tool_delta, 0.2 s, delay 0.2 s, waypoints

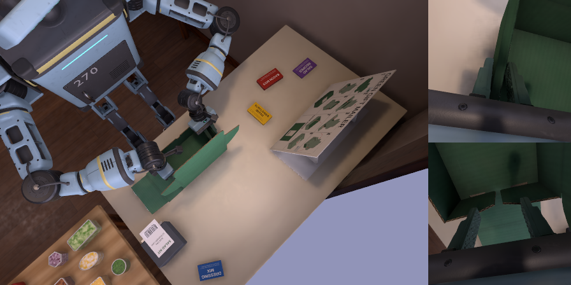R -266 961 209, 1 100 -1, 67 -2 -74, 58. L -91 1008 364, 34 86 -37, -73 -1 -68, 19. Base. Camera 1049, -8 95 31, 100 9 0

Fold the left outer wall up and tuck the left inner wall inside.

R496498517502499499502 L499498505500502500485 B500500500
